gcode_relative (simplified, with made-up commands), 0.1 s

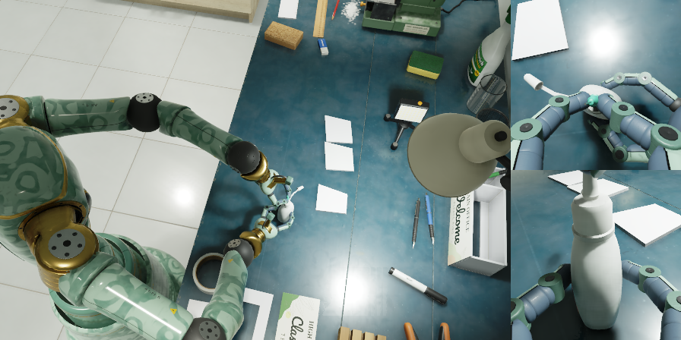R 492 -215 42, 92 28 -27, 29 -96 0, 23, tips 0 -17 96, 0 17 97. L 495 -214 102, 39 -41 -82, -82 -56 -11, 2, tips 0 5 95, 0 -8 96. Camera 200 -547 991, 27 42 -87, 84 -54 0

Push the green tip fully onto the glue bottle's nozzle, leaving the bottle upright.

T1 G91 G1 X0.0 Y0.0 Z0.0 A0.0 B0.0 C0.0 S8.2
T2 G91 G1 X0.0 Y0.0 Z0.0 A1.5 B0.6 C0.0 S0.0
